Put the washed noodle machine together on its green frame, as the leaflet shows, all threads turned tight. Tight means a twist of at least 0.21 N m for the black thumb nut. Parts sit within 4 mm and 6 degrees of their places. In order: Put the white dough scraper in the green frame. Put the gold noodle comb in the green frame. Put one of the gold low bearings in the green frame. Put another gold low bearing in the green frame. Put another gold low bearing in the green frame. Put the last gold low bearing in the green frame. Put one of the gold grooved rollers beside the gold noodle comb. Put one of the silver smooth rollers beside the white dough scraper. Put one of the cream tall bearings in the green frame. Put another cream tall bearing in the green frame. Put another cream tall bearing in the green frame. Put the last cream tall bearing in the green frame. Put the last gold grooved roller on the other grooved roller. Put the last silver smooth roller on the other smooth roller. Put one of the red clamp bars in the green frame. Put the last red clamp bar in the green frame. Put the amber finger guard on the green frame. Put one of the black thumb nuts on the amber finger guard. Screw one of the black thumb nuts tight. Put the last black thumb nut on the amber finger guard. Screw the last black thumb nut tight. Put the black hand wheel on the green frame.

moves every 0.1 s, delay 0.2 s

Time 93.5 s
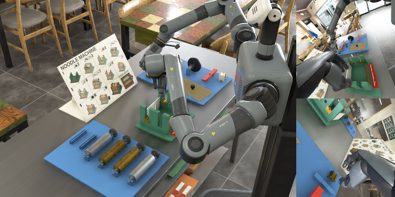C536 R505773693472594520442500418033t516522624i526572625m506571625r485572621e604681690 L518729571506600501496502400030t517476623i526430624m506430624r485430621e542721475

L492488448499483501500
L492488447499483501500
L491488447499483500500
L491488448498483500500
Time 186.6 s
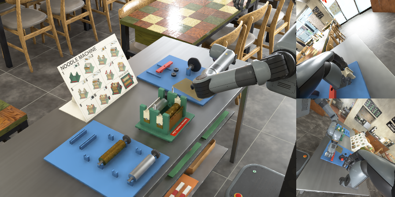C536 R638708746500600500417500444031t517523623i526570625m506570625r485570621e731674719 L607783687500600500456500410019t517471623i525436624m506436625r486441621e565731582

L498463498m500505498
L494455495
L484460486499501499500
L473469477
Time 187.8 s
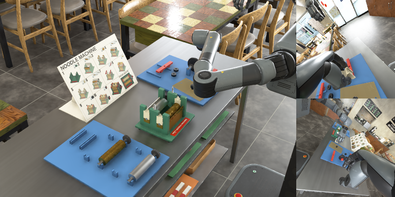C536 R638708746500600500417500444031t517523623i526570625m506570625r485570621e731674719 L579751664500600500452500412019t517471623i525436625m506436625r486441621e561710555

Re500498500 L461484468e508485479
L461485467499502500500
L461484467499502500500
L460482468499502500500
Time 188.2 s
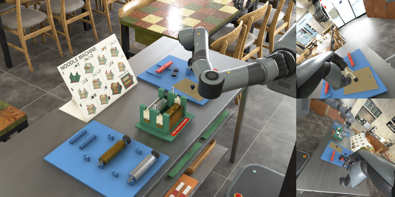C536 R638708746500600500417500444031t517523623i526570625m506570625r485570621e731673719 L562743650500600500450500413018t517471623i525436625m506436625r486441621e564702543

L460483467
L461483467500502500500
L461484468
L462489469499502500500e500493501
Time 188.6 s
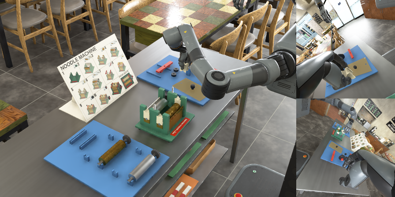C536 R638708746500600500417500444031t517523623i526570625m506570625r485570621e731674719 L545736635500600499448500415018t517471623i525436625m506436625r486441621e567699537

L467505472e500498500
L473521478499501500500
L485532487
L495534495
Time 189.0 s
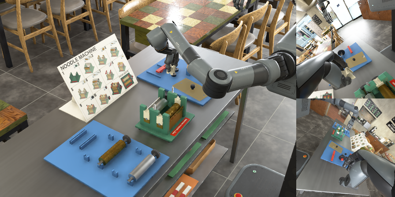C536 R638708746500600500417500444031t517523623i526570625m506570625r485570621e731674719 L529732622500600499445500416018t517471623i525436625m506436625r486441621e568697536

L500528499
L501522501
L501513501
L500504500
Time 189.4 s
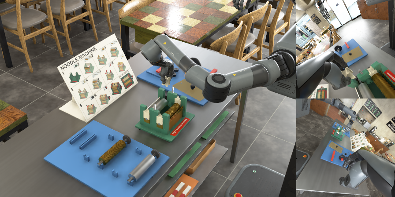C536 R638708745500600500417500444031t517523623i526570625m506570625r485570621e731674719 L525746618501600499445500417018t517471623i525436625m506436625r486441621e568701536

hold
hold
hold
hold
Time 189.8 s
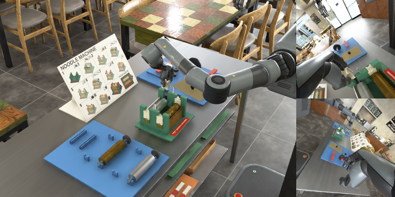C536 R638708746500600500417500444031t517523623i526570625m506570625r485570621e731674719 L525749618501600499445499417018t517471623i525436625m506436625r486441621e568703536

hold
L500499500t502489498i499508498
hold
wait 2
L501501499502498498500t502488497i499507498m500504499
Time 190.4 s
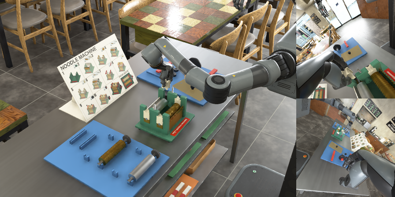C536 R638708746500600500417500444031t517523623i526570625m506570625r485570621e731674719 L525749618500600499445499417019t517471624i525437625m506436624r486441621e568703536

L501502497503497497500
L501506497502498498500
L501509499
L501510500
